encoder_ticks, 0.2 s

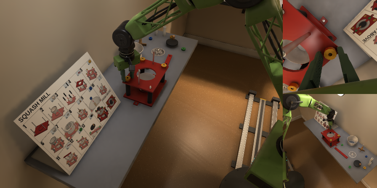R joints -19 34 96 0 49 -145, 822 264 120, 0 0 -100, 28 96 0, 35. Torso joints 549. Base. Camera 247 839 855, 45 -53 -72, -76 -66 1
1831,2436,3143,2050,2610,403,35,549,0,0,2048

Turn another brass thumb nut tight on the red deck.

1831,2436,3144,2050,2610,359,35,549,0,0,2048
